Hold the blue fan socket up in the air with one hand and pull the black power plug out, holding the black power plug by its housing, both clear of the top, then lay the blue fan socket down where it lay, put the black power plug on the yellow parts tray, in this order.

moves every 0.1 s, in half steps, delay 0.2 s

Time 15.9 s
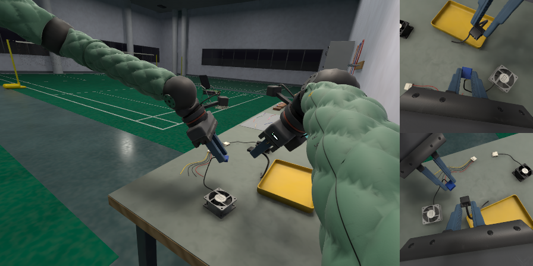C519 R543550366472580554577485562022e507531223 L521563374559581502482516403023e378487424

R529464508496538504500 L503500506494462500500e518534472
R528468507497538503500 L501500507497462500500
R529470506497538503500e496506528 L501500510497462500500
R529474506497538503500e494506532 L501502507494462500500
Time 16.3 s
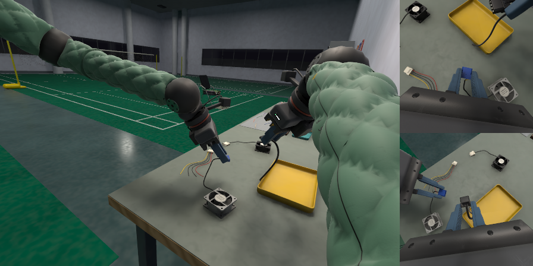C519 R550543367485580558592490538022e507531224 L523563376556581515511511401023e379494419

R529476508496538504500e496504534 L502504509494462500500
R528480507496538504500e497502535 L504508510494462500500
R529484506496538504500e497504535 L505510509494462500500
R528486504497538503500e496506537 L504512510494460500500
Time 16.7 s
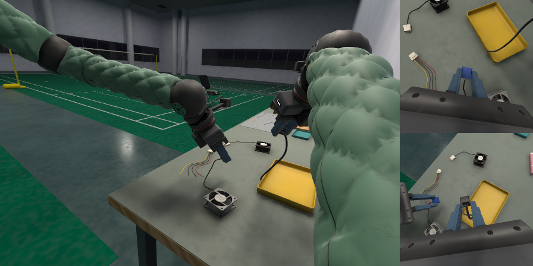C519 R557538369499581558599493510022e505532229 L524565378550582528539507408023e383500413

R528488504497538503500e494504538 L504514507494462500500
R528490504496538504500 L505514509496462501500
R528490504497538506500 L505512509496462501500
R528492504497540506500 L504514507494462500500e534520460
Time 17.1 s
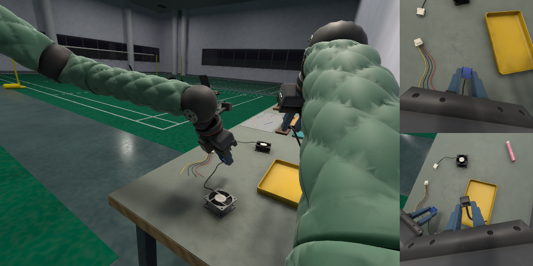C519 R564536370512583554598497482022e504534234 L525568380541584537563503423023e387506406

R528492504496538504500 L505514509496462498500e534516463
R525492504496538504500 L502524509497466500500
R524492502497534503500e511488533 L501534504497472500500
R518492502497528503500e520480519 L498536504497478500500
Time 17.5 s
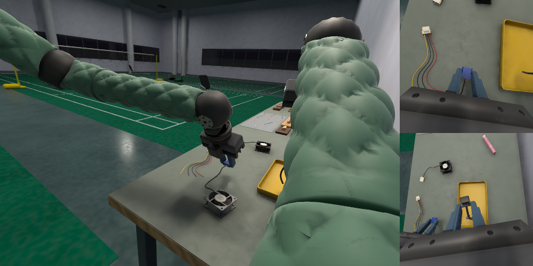C519 R570535371523585547590500455022e503534242 L527572382529585544582501443023e393510399

R513492499499518501500e521480514 L499532501497486500517
R504494499500508500500e512488510 L497518500499494499500
hold
L497496500500500500500
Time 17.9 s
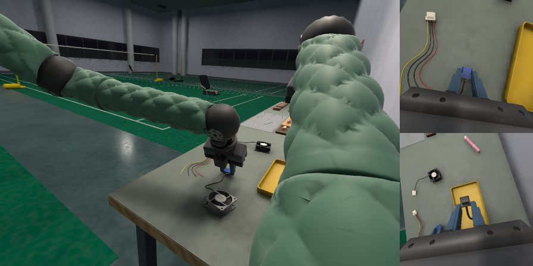C519 R575534371530586541580501440022e506531242 L527580383522586545590500456035e395513394

hold
hold
hold
hold
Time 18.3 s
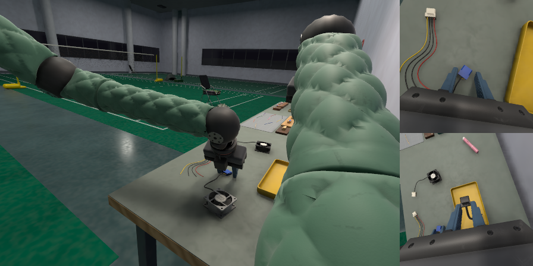C519 R575534371530586541580501440022e506531242 L527580383522586545590500456040e395513394

hold
hold
hold
hold
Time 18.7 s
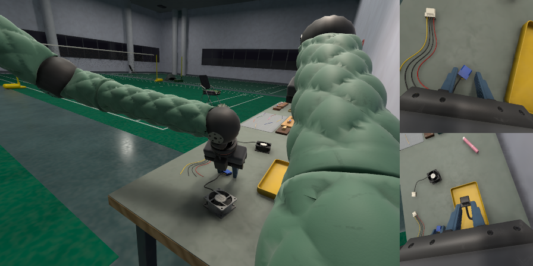C519 R575534371530586541580501440022e506531242 L527580383522586545590500456040e395513394

hold
hold
hold
R498514504e514488501 L496478496500500500503
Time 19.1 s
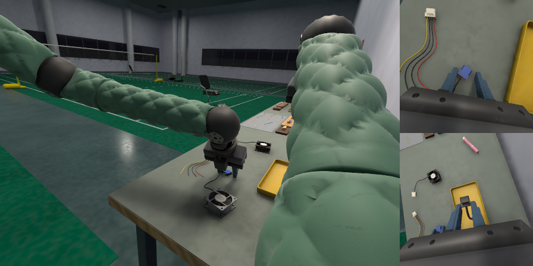C519 R575534371530586541580501440022e506531242 L527580383522586545590500456040e395513394

R498536507e523482493 L493456493500500500514
R501560510e508492500 L483436494500504500500
R502578514500500500500 L467432500500512500516
R500588524 L450438516500522500500
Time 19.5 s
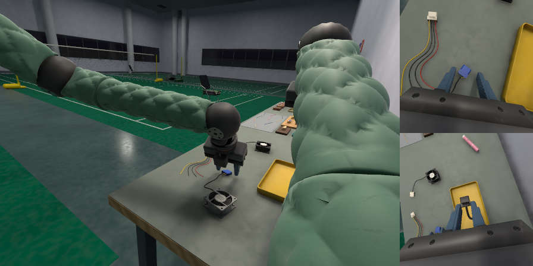C519 R575540372530586541580501440022e508530240 L527574382522586545590500456054e394511397

R503588530 L436454531500532500518e432476565
R504592534e497500535 L427460539500536500500e419470571
R504588534e508488533 L428464536500536500515e418470567
R507576526e506492533 L431468534500536500500e419468560
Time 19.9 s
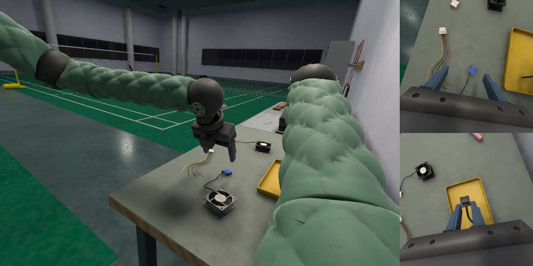C519 R576560378529587540580501440022e505532244 L516563386530586541580500440088e378506411

R505560517 L438470530500534500507e427468551
R502544509 L451476523500526500500e443476536
R498530504500500500520 L465482515500518500500e462482524
R497516500 L480490508
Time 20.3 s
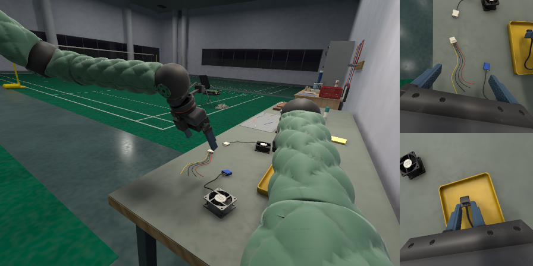C519 R578576383530587540580501440022e505532247 L502557393540586532562500422110e362500422

hold
hold
R497496500
hold
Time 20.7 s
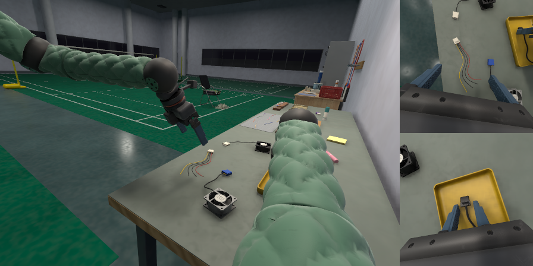C519 R578579383530587540580501440042e504532248 L499555394541586530558500418110e359499424

L497496500
R497496500
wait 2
R494474497500500500505
R491450490500500500527
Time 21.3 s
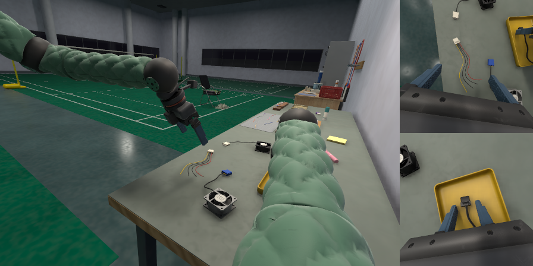C519 R578579384530587540580501440042e504532248 L499555394541586530558500418110e359499424

R484424479
R474410469500500500540
R471402462500500500530
R469406460500500500524e511492476
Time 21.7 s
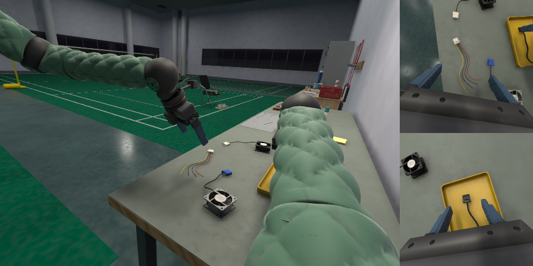C519 R575565380530587540580501440086e507531242 L499555394541586530558500418110e359499424

R474426469e506494489
R482452481
R491474490
R494490497
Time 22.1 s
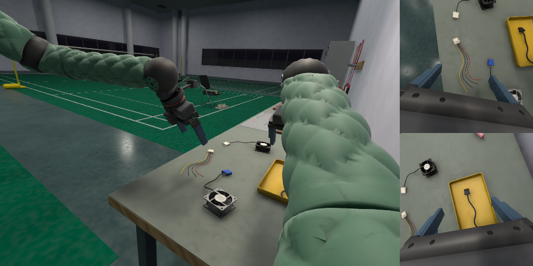C519 R570550373530586541580501440110e509529235 L499555394541586530558500419110e359498424

hold
hold
hold
hold
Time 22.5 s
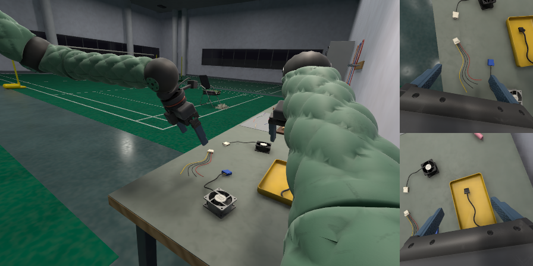C519 R570549373530587540580501440110e509529235 L499555394541586530558500418110e359499424

hold
hold
hold
R497496500
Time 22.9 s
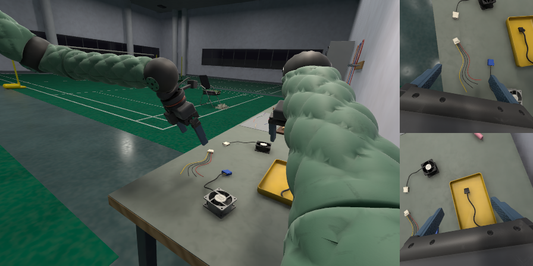C519 R570549372530587540580501440110e509529235 L499555394541586530558500418110e359498424

hold
hold
hold
hold
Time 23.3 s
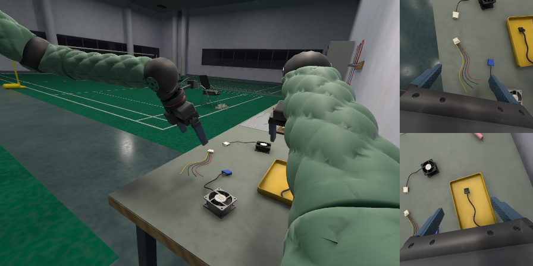C519 R570549373530587540580501440110e509529235 L499555394541586530558500418110e359498424

done
